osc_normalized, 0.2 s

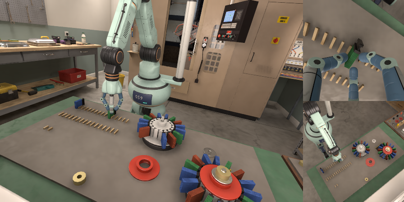R 402 -15 856, -1 0 -100, 0 100 0, 26, tips 0 -21 146, 18 10 147, -19 11 146. Base. Camera 971 350 1208, -88 -26 -40, -33 94 11

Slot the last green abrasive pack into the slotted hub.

[0.001, -0.001, -0.025, 0.000, 0.000, 0.000, 0.73, 0.000, 0.020, 0.000, -0.017, -0.010, 0.001, 0.013, -0.008, 0.000, 0.000, 0.000, 0.000]
